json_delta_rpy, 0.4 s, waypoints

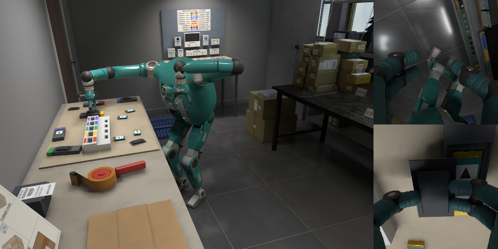R 586 -297 55, 1 0 -100, -61 -79 0, 30, tips 0 -25 129, 12 22 130, -12 22 130. L 362 303 136, 0 -1 -100, 51 -86 0, 38, tips 0 28 145, 12 -27 146, -12 -27 146. Base. Camera 1428 1291 637, -69 -62 -38, -66 75 -3

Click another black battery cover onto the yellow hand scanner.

{"right": {"position": {"x": -1.0, "y": -2.0, "z": 0.1}, "rotation": {"roll": 0.1, "pitch": -0.1, "yaw": 0.0}, "grip": 0.12, "thumb": {"thumb_x": 0.0, "thumb_y": 3.5, "thumb_z": -1.1}, "index": {"index_x": 0.0, "index_y": -3.0, "index_z": -0.9}, "middle": {"middle_x": 0.0, "middle_y": -2.4, "middle_z": -1.0}}, "left": {"position": {"x": -1.2, "y": -2.2, "z": 1.2}, "rotation": {"roll": 0.1, "pitch": -0.1, "yaw": 0.0}, "thumb": {"thumb_x": 0.0, "thumb_y": 0.3, "thumb_z": 0.1}, "index": {"index_x": 0.0, "index_y": -0.1, "index_z": -0.1}, "middle": {"middle_x": 0.0, "middle_y": -0.1, "middle_z": -0.1}}, "base": {"forward": -18.1, "left": -38.0, "turn_left": 0.2}}
